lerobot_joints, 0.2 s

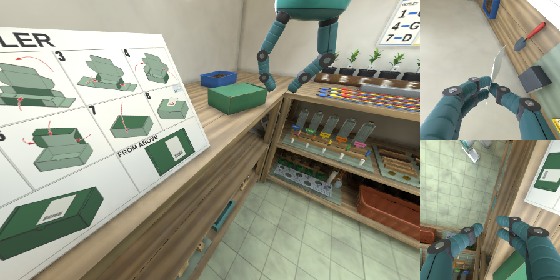R joints 102 83 -89 124 97 -75 12, 398 -255 190, 9 1 -100, 65 76 6, 22, tips 0 -20 145, 12 18 147, -12 19 147. L joints 111 82 -84 125 47 -52 72, 566 169 396, 88 -23 -40, -37 19 -91, 0, tips 0 6 145, 12 -5 147, -12 -8 146. Torso joints 477. Base. Head -21 34. Camera 190 -32 249, 77 -30 -56, -36 -93 0
{"right_j1.pos": 102.5, "right_j2.pos": 82.9, "right_j3.pos": -89.3, "right_j4.pos": 123.6, "right_j5.pos": 97.2, "right_j6.pos": -74.8, "right_j7.pos": 11.5, "right_grip.pos": 17, "right_thumb_x.pos": 0.0, "right_thumb_y.pos": -19.8, "right_thumb_z.pos": 145.3, "right_index_x.pos": 11.5, "right_index_y.pos": 18.5, "right_index_z.pos": 146.8, "right_middle_x.pos": -11.5, "right_middle_y.pos": 19.2, "right_middle_z.pos": 146.9, "left_j1.pos": 110.5, "left_j2.pos": 81.5, "left_j3.pos": -84.2, "left_j4.pos": 125.1, "left_j5.pos": 46.8, "left_j6.pos": -51.9, "left_j7.pos": 72.0, "left_grip.pos": 0, "left_thumb_x.pos": 0.0, "left_thumb_y.pos": 6.1, "left_thumb_z.pos": 144.9, "left_index_x.pos": 11.5, "left_index_y.pos": -5.5, "left_index_z.pos": 146.9, "left_middle_x.pos": -11.5, "left_middle_y.pos": -8.0, "left_middle_z.pos": 146.1, "t1.pos": 477.2, "forward.pos": 0.0, "left.pos": 0.0, "turn_left.pos": 0.0, "pan.pos": -21.2, "tilt.pos": 34.2}

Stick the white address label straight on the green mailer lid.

{"right_j1.pos": 102.5, "right_j2.pos": 83.0, "right_j3.pos": -89.3, "right_j4.pos": 123.6, "right_j5.pos": 97.2, "right_j6.pos": -74.8, "right_j7.pos": 11.5, "right_grip.pos": 17, "right_thumb_x.pos": 0.0, "right_thumb_y.pos": -20.0, "right_thumb_z.pos": 145.8, "right_index_x.pos": 11.5, "right_index_y.pos": 18.6, "right_index_z.pos": 146.9, "right_middle_x.pos": -11.5, "right_middle_y.pos": 19.5, "right_middle_z.pos": 147.0, "left_j1.pos": 113.2, "left_j2.pos": 74.6, "left_j3.pos": -81.9, "left_j4.pos": 131.5, "left_j5.pos": 45.2, "left_j6.pos": -67.1, "left_j7.pos": 81.7, "left_grip.pos": 0, "left_thumb_x.pos": 0.0, "left_thumb_y.pos": -4.2, "left_thumb_z.pos": 140.0, "left_index_x.pos": 11.5, "left_index_y.pos": 2.8, "left_index_z.pos": 143.2, "left_middle_x.pos": -11.5, "left_middle_y.pos": -1.1, "left_middle_z.pos": 142.6, "t1.pos": 477.2, "forward.pos": 0.1, "left.pos": 0.0, "turn_left.pos": 0.0, "pan.pos": -21.2, "tilt.pos": 34.2}
